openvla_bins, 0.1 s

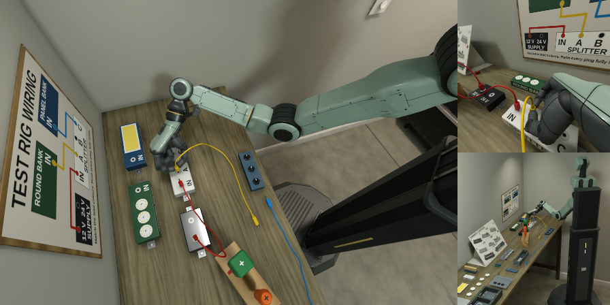R -178 57 740, 27 85 45, -83 44 -33, 1, tips 23 41 129, 24 68 131, 8 54 75, -13 52 67. Base. Camera 738, 5 -49 -87

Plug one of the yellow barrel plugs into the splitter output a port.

128 129 130 128 128 128 0 128 128 128 128 128 128 128 128 128 128 128 128 128 128 128
